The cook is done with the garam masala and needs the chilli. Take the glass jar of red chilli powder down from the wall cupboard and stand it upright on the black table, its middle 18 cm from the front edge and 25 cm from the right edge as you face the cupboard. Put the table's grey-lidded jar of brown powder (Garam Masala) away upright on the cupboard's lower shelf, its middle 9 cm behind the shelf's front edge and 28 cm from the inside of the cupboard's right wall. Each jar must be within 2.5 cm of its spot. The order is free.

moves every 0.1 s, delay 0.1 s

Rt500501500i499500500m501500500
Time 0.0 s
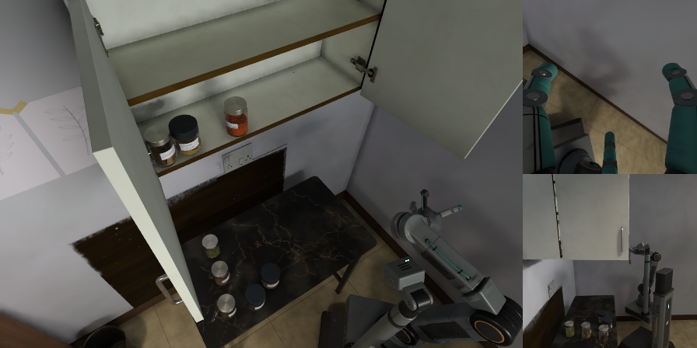C551 R648740394568556546562487423142t500418647i571541647m429541647e656727309

R499502500498500501500t500512500i490494500m510494500
R496506500496500502500
R492512500492499503500t500508500i496497500m504497500
R488518500488499504500t500504501i493496502m507496502
R483524500483498505500t500499500i498499500m502499500
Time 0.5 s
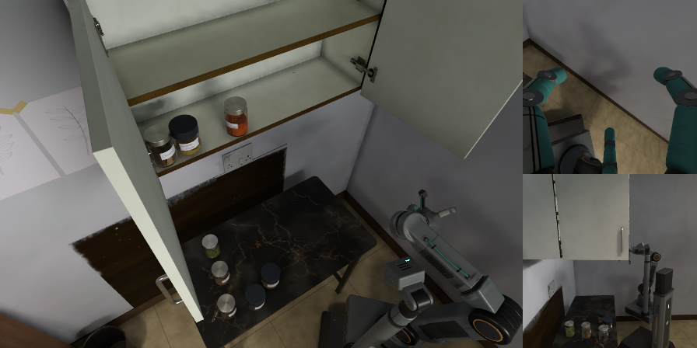C551 R646743394567561542563483424125t500430647i562535648m439535648e654726310

R479529500480498506500t500500499i498499499m502499499
R476532500478498506500t500500499i501501499m499501499
R474534499476498507500t500511501i486492501m514492501
R473534499476498508500t500501500i499499500m501499500
R472534499475498508500i503502499m497502499
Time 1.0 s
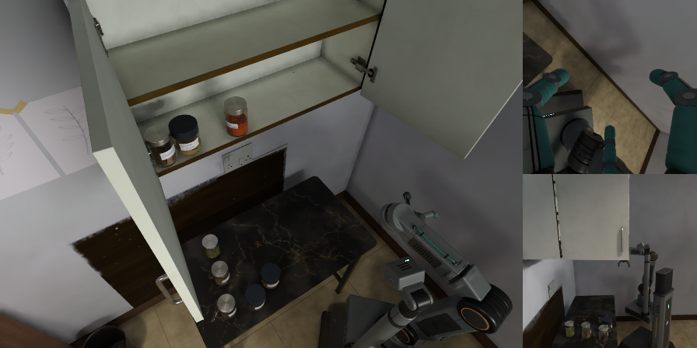C551 R638754393561575526567469432109t500435647i553531648m447531648e648724316

R472533499476498509500
R472533499476498509500
R472533499476498510500
R472533499476498510500
R473532498477497511500
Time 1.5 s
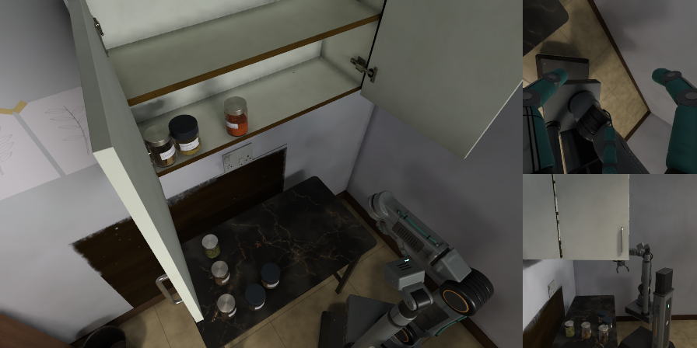C551 R626768392552586501573457446121t500431647i560534647m440534647e640723326

R473531498477497512500
R474530499478497514500
R474530499479497515500
R474530500480496516500
R474529499482495518500
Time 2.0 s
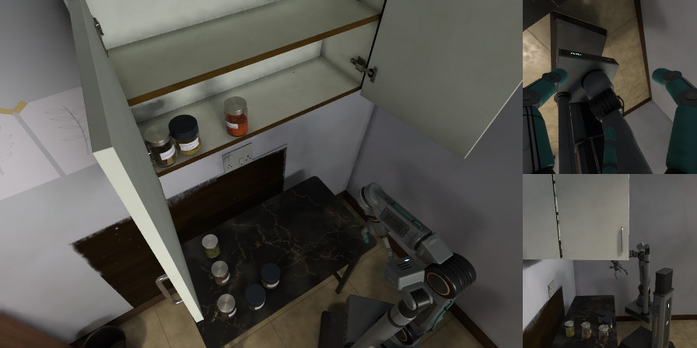C551 R614782390536590474583457465122t500431647i560535647m440535647e632723339

R474527500484495520500
R474526500486495521500
R474525501488495522500
R473524501490495523500
R473523501492496524500
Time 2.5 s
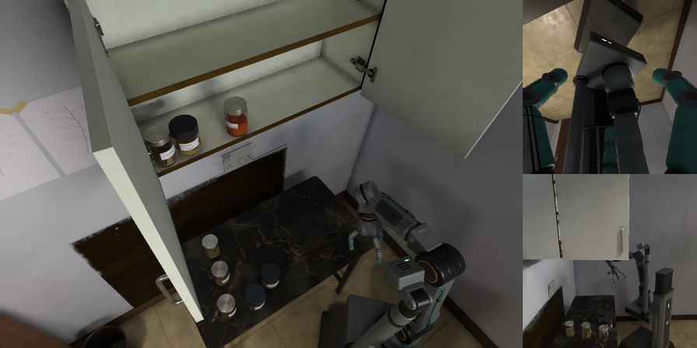C551 R604791390516590459594473478122t500431647i560535647m440535647e629724345

R472521502494496525500
R471520502496496526500
R470518502498497526500
R469517502499498526500
R468515503500498526500
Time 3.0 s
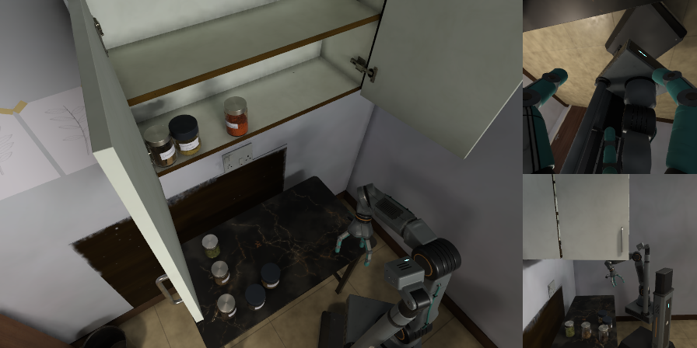C551 R590801390486587452599508485122t500431647i560535647m440535647e628725351

R468515503501499526500
R467514504501499526500
R467513503502500526500
R466513503503500526500
R466512503503500526500
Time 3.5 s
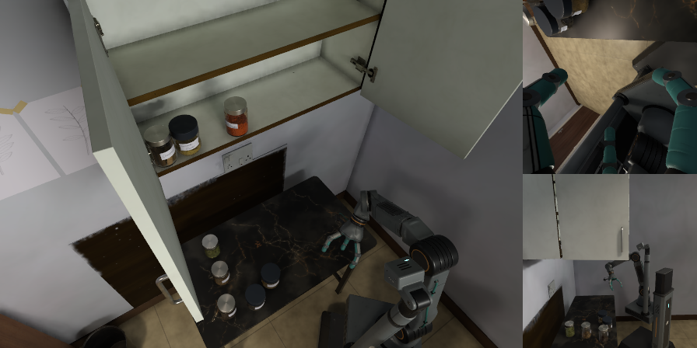C551 R577806392461578452592538487122t500431647i560535647m440535647e628726354

R466513503504500526500
R466514503504501526500
R466514502505501526500
R466515501505502525500
R465516501505502525500
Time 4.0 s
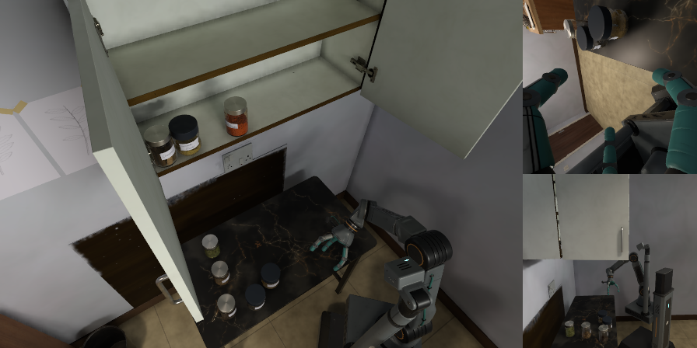C551 R561811393434560456571570490122t500431647i560535647m440535647e626728360

R464517500506503525500
R463517499506504525500
R462518498507505525500
R460518497507505524500
R460518496508505523500
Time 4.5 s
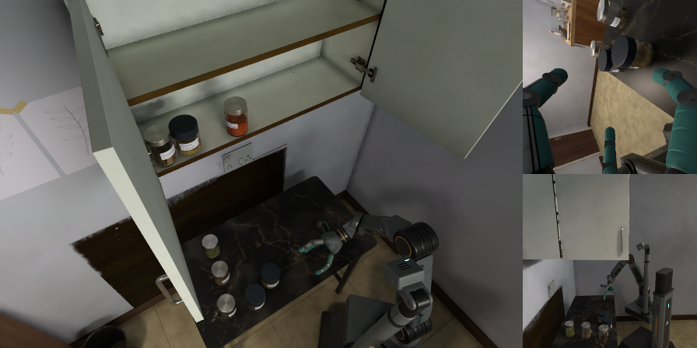C551 R547817392417540462546589493122t500431647i560535647m440535647e621731368

R461517496508506521500
R465516496508506518500
R468514496507507516500
R473511496506506513500
R477508497505505511500
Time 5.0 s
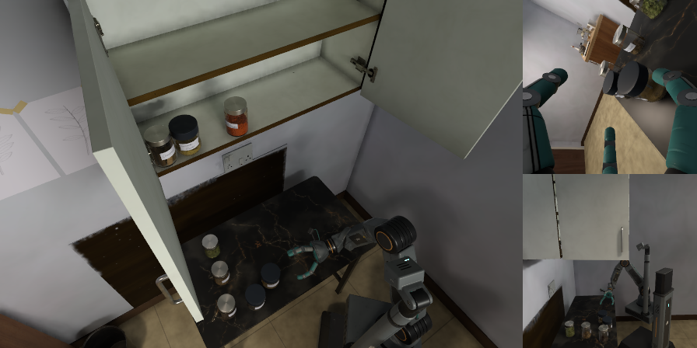C551 R532823391406520472521598500122t500431647i560535647m440535647e610739378

R484505498503504508500
R491503499502502505500
hold
R500499499
hold
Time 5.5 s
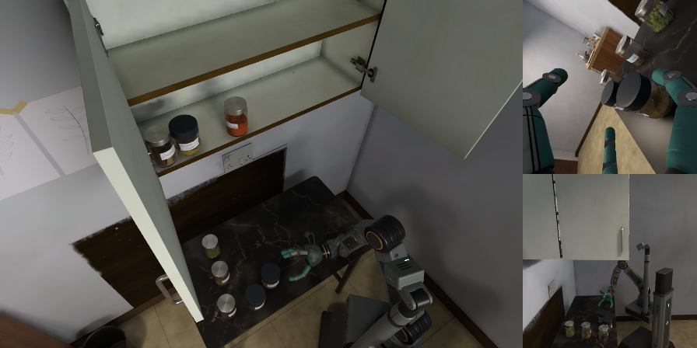C551 R527825391404513476513599503122t500431647i560535647m440535647e603744381

hold
hold
R501499500
hold
R502498500
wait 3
R500500499t500502500i499499500m501499500
R494504497500500501500t500505501i496498501m504498501
R487511495499500502500t500509501i490494502m510494502
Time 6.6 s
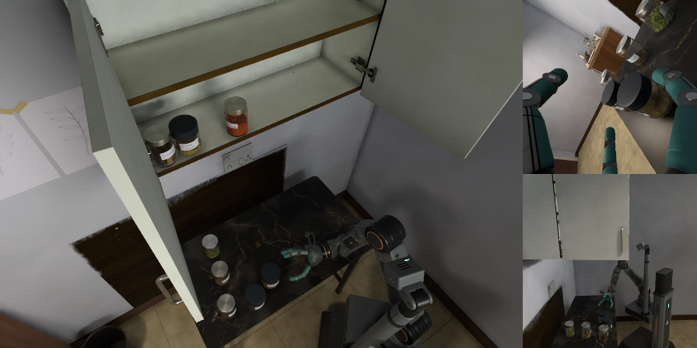C551 R527825391404513476513599503120t500432647i559534647m441534647e603744381

R479522492499500503500t500502500i497498501m503498501
R474532491499500503500t500506500i492495501m508495501
R471539491t500495499i504502498m496502498
R472541492500500502500
R476539493
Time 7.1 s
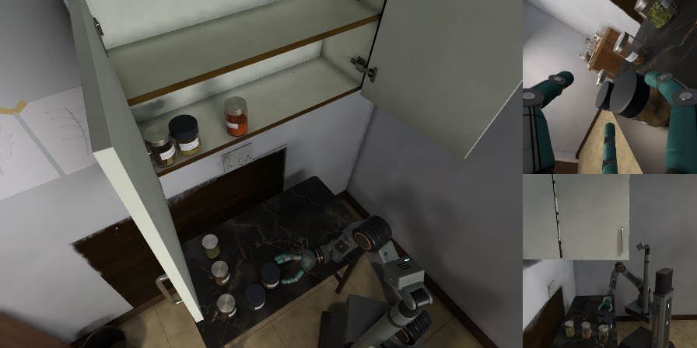C551 R518835388403510476509600502108t500437647i553531647m447531647e591755386

R480534494i503502500m497502500
R485527495
R489520496
R493512497
R497506498
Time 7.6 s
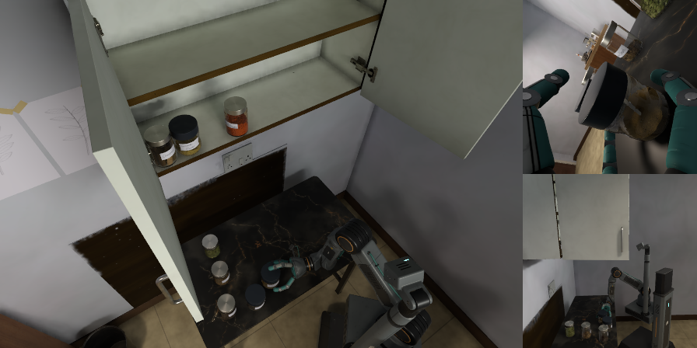C551 R510847386403509476508600502117t500433647i558533647m442533647e582765389

hold
hold
hold
Rt500508500i496497500m504497500
Rt500515500i490494500m510494500
Rt500513500
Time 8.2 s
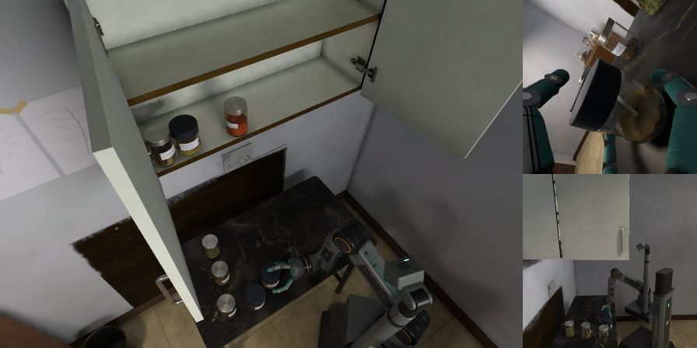C551 R510848386403509476509600502115t500435647i557533647m443533647e581765389

Rt500506500i490495500m510495500
Rt500502500i490495500m510495500
Rt500502500i496498500m504498500
Rt500505500i501501500m499501500
Rt500496500i499499500m501499500
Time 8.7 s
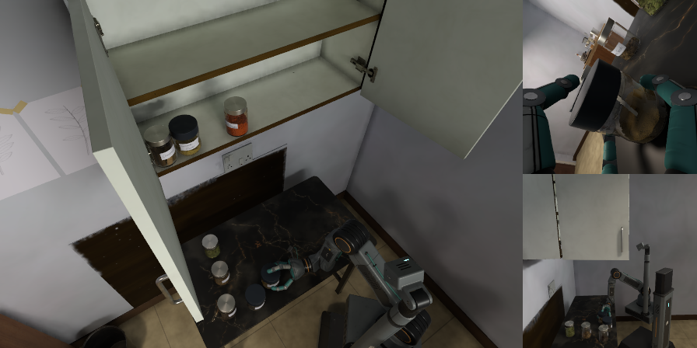C551 R510848386403509476509600502089t500448647i546526647m454526647e581765389

Rt500501500i490494499m510494499
Rt500510499i478488496m522488496
Rt500522497i468482492m532482492
Rt500520496i468484491m533484491
Rt500516497i469486492m531486492
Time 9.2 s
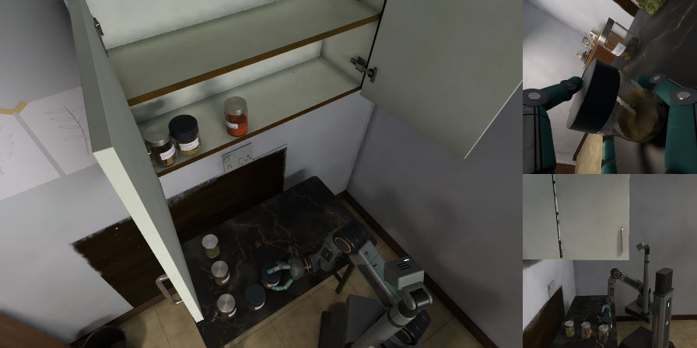C551 R510848386403509476509600502079t500454646i543521646m456522646e581765389

Rt500510498i474491494m526489494
Rt500499500i496502500m505502500
Ri496503500
Ri495503500m507502500
Rt500500501i493502501m508501500
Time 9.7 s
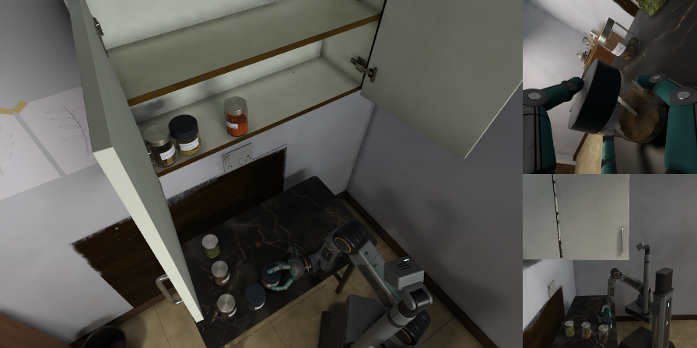C551 R510848386403509476509600502082t500453646i545522646m455523647e581765389

Ri491501501m509500500
Rt500501500i490501500m510499500
Rm511499500
Ri489500499m512498499
R501498500i488500499m513498499
R501494500i487500499m514498499e500495500
R501488500i487499498e500489500
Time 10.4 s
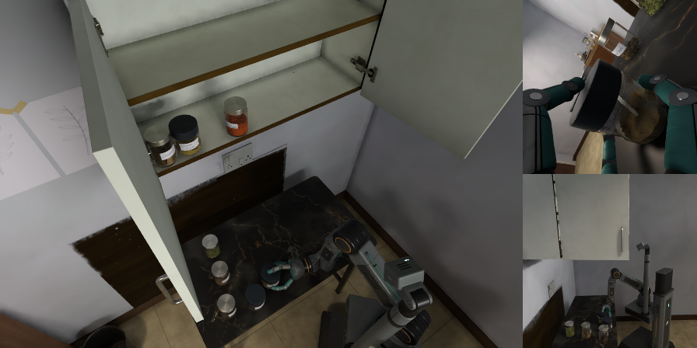C551 R510848386403509476509600502082t500454646i544524647m455524647e581765389

R501481500i486499498m515497498e499482500
R501474500i485497498m516497498e500476500
R501468500i484497498m517496498e501470498
R500465500i483496498m518496498e502468497
R500467500m518496497e501469498
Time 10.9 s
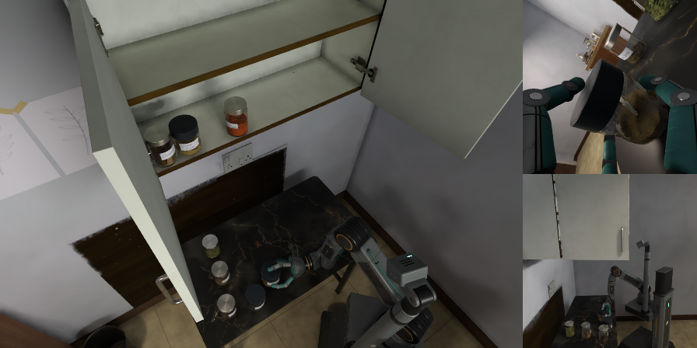C551 R510841386403509476509600502082t500454646i544526647m456525647e582758389

R501469500i482495497m519496497e500471499
R501470500i481495497m520495497e500472500
R501470500i480495497m520495497e500471500
R501471499m521495496e499472500
R501470499i479495497m522495496e499472500
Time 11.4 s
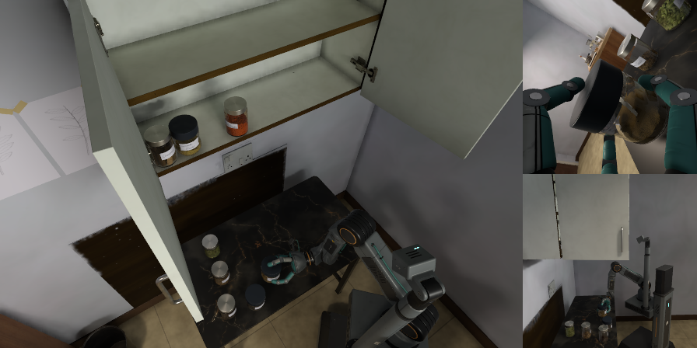C551 R510828386403509476509600502081t500454646i544525647m456524647e582744389

R501470499i478495496e499471500
R501469500i477495496m523495496e500470500
R501469500i476494496e500470500
R501469500m524495496e500470500
R501469500i475494496m525495496e500471500
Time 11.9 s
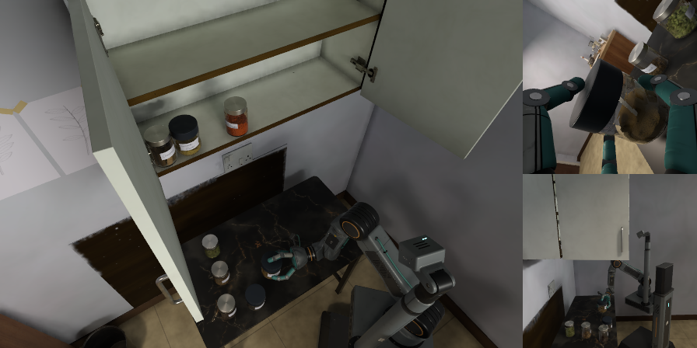C551 R510817386403509476509600502081t500454646i544524646m456524647e582735389

R501470500e499472500
R501470500i474494495m526494495e499471500
R501469500i473494495m527494495e499471500
R501469500i472494495e499470500
R501469499m528494495e499470500
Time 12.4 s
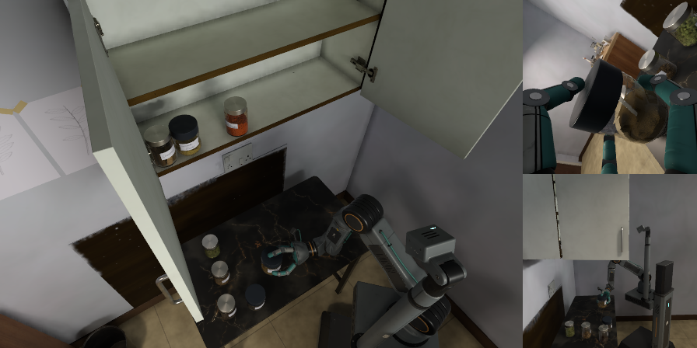C551 R510806386403509476509600502081t500454646i544524646m456524647e582723389

R501471499i471493494m529494494e498472501
R501475499i470493494e497476502
R501481500m530494494e497482502
Ri469493494
Ri468493493m531493493
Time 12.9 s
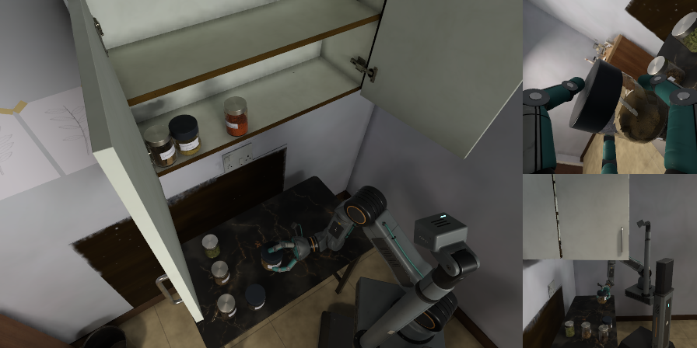C551 R510795386403509476509600502081t500454646i544524646m457524647e581712389

Rm532493493
Ri467493493
Ri466493493m533493493
hold
Ri465492492m534493492
R501497500m535493492
R501490500i464492491
R502480501m536492491
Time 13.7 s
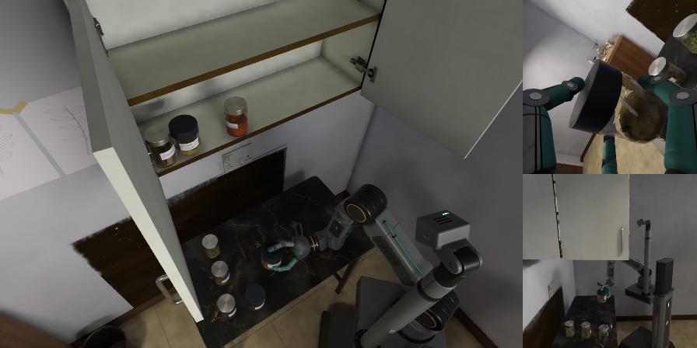C551 R510794386403509476509600502080t500454646i543523647m456524647e581712389

R503466505500501500500i463492491m537492491
R505455510500502500500
R508444517500503500500i462492490m538492490
R511437523500504500500
R513433528500506500500i461492490m539492490
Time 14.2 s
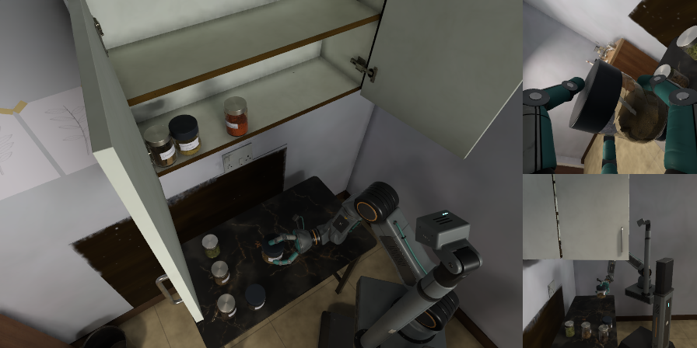C551 R511780389403509478509600502080t500454646i543523647m456524647e591698383

R515431532500507500500
R515431533500507501500i460492489m540491489
R516431534500507501500m541491489
R516432535500508501500i459492489
R516432534500508500500m542491488
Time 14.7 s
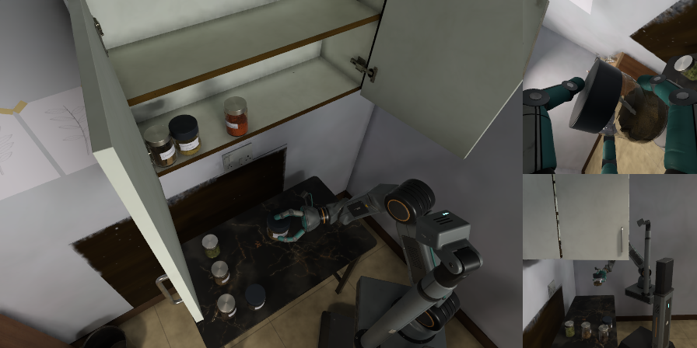C551 R516754402401509486509600501080t500454646i543524647m457524647e607683372

R517431534500509500500i458492488
R517431534500509500500m543491488
R518431533500509500500i457491487m543491487
R519431534500510501500
R519431533500510501500m544491487
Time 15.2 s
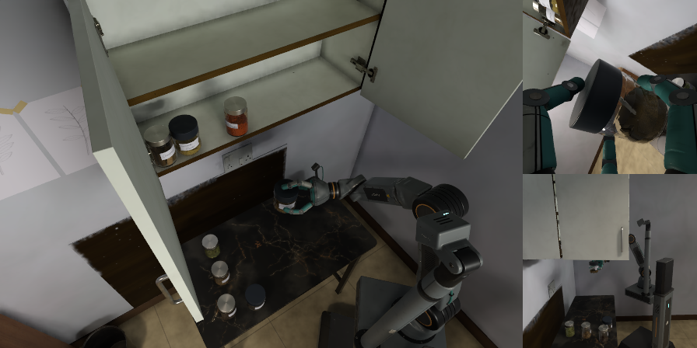C551 R522727416400509498509600500080t500454646i543523647m457524647e619675361

R519432534500511501500i456492487
R519432533500511500500m544491486
R520432534500512500500
R519432534500512500500i456492486
R519432535500513501500m544492486
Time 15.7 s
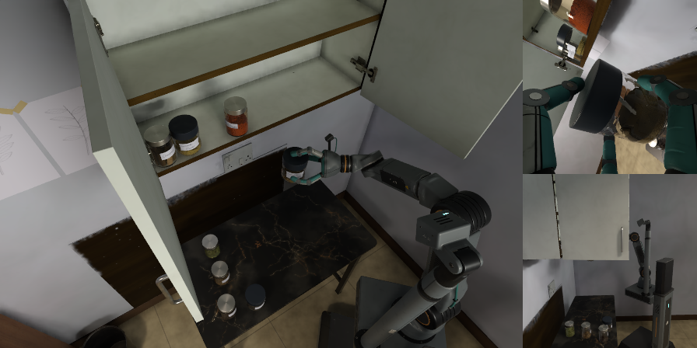C551 R529701430401509512509600499080t500454646i543524647m457524647e625672354

R517433535501513501500
R517433537501514501500
R515435539500514500500i455492486
R514438543500515500500i455493486m545492486
R512446551500517501500
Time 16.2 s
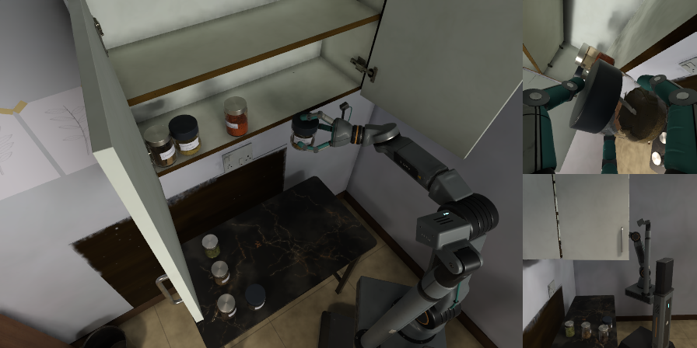C551 R535676445405509529509600497080t500454646i543524647m457524647e626673355

R510456558500518501500
R504472565500519501500m545493486
R497488569500518501500
R488502568501516501500i455493486
R479511563501513501500
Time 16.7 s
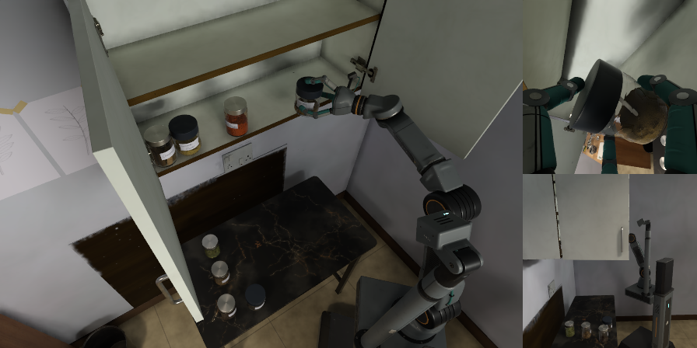C551 R537662469414510550508600495080t500454646i543524647m457524647e620679370

R472514553501509501500
R468514543i455494486
R470514532500503501500
R475514524
R483514515m546494486
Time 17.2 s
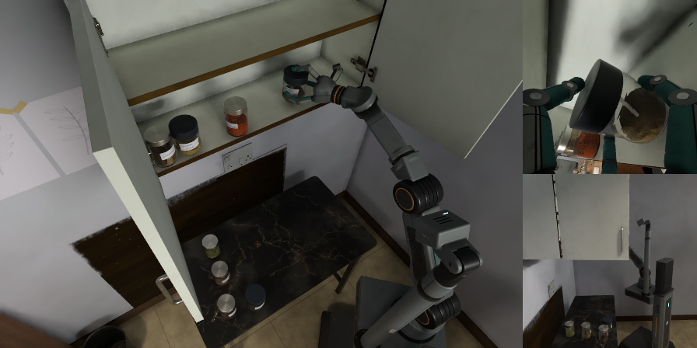C551 R527668489419509558507600495080t500454646i543524647m457524647e609692387

R490513508
R496510503
Ri454494486
R501502499
hold
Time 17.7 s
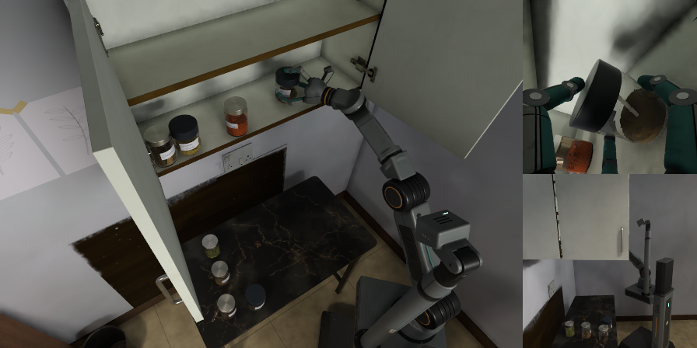C551 R523672492420508559507600495080t500454646i543524647m457524647e607694389

hold
Rt500495500i458497488m543496488
Rt500483500i467504494m534503494
Rt500480500i473509497m527508497
Rt500483500i476510499m525510499
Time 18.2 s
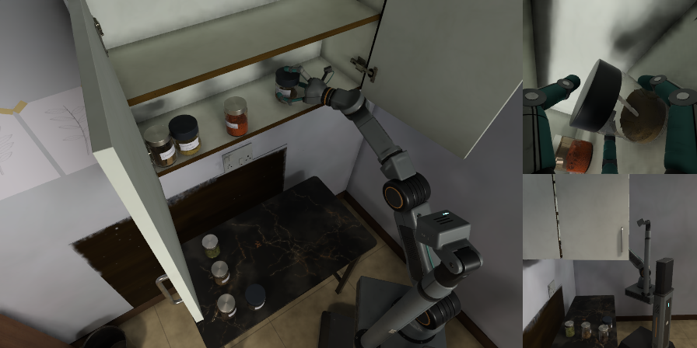C551 R523671492420508559506600495092t500440647i544526647m456526647e607694389

Ri478511499m522510499
Ri481511499m518510499
Ri484511499m515510499
Ri486511498m512511498
Ri489511498m510511498
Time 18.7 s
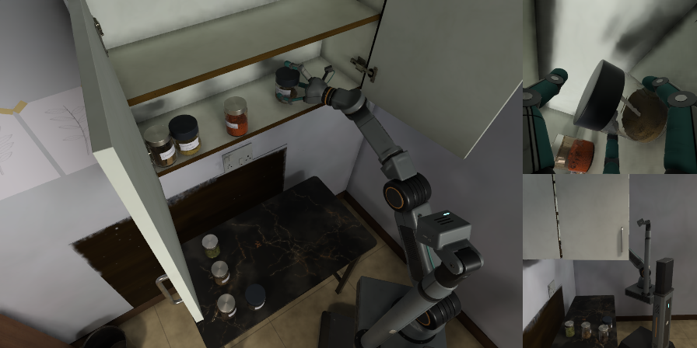C551 R523671491420508559506600496103t500431647i545532649m456532649e607694389

Ri491512498m508512498
Ri493511498m504507499
Ri495509498m502505499
Ri497506498m500503499
Ri499503499m498502499
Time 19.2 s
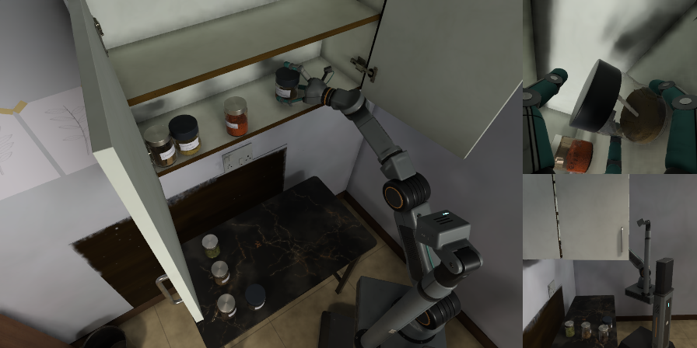C551 R523672492420508559507600495113t500431647i546543647m453540648e607694389

Ri501501499m497501499
Ri503500500m496500499
Ri505499500m495499499
Ri508495500m493496500
Ri509494500m492494500
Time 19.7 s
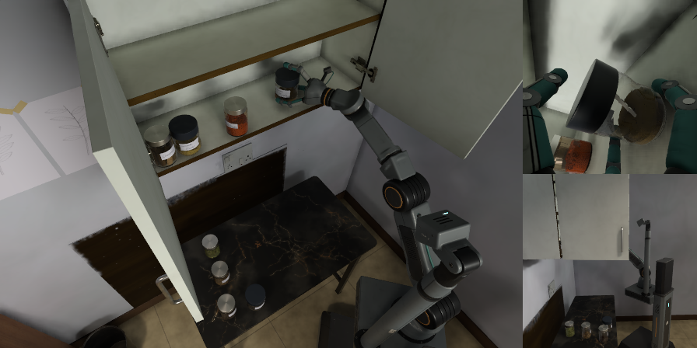C551 R523673492420509559507600495118t500431647i551542647m447540647e607694389

Ri508494500m494495500
Ri505495500
hold
hold
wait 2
R501498498
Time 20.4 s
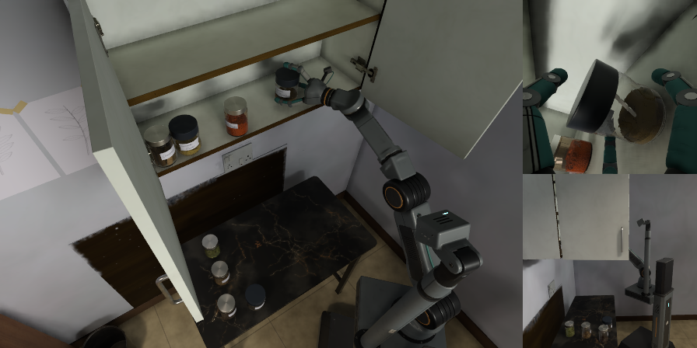C551 R523672492420509559507600495121t500431647i559534647m441535647e607694389

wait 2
R507498495
R513496490
R522494483
R529491475
R534488467500499499500
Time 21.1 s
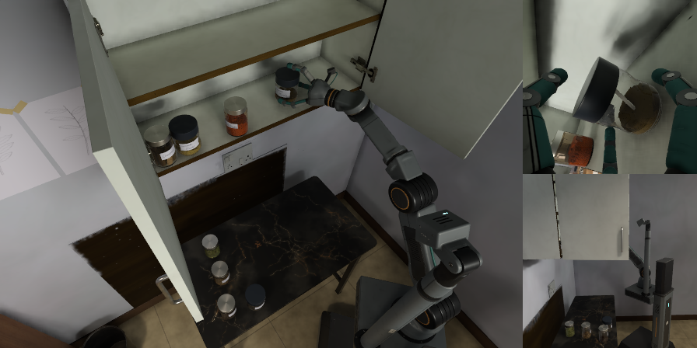C551 R527671489420508559507600495121t500431647i559534647m441535647e609691386

R533484458
R519481451499497499500
R501480445499495499500
R483484442499492499500
R473488441499491499500
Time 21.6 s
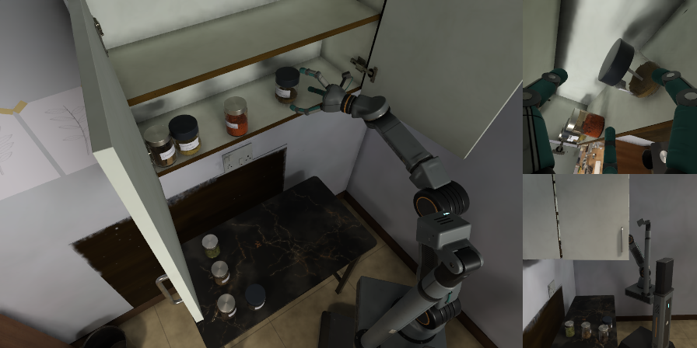C551 R534665472418509556508600495121t500431647i559534647m441535647e618679369

R465491444499490499500
R460493448499490499500
R459495454500490498500
R462497459500490499500
R467498464500491499500
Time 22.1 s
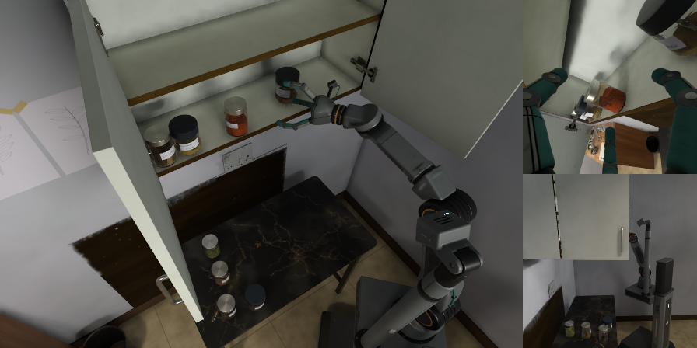C551 R518663449411511544510599495121t500431647i559534647m441535647e617675359

R472499468499492499500
R477499473499494499500
R482499478499495499500
R489498486
hold
